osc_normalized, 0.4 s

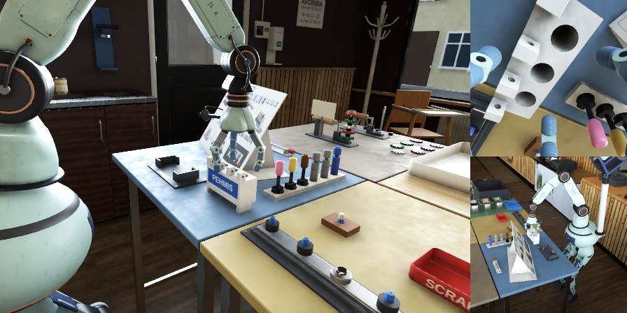R 395 -137 102, 1 0 -100, 100 -8 1, 96, tips 0 -56 147, 48 28 147, -48 28 147. Base. Camera -114 -675 378, 65 69 -33, 74 -67 4

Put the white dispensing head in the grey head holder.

[0.001, 0.001, -0.154, 0.000, 0.000, 0.000, -0.36, 0.000, 0.000, 0.000, 0.000, 0.000, 0.000, 0.000, 0.000, 0.000, 0.000, 0.000, 0.000]
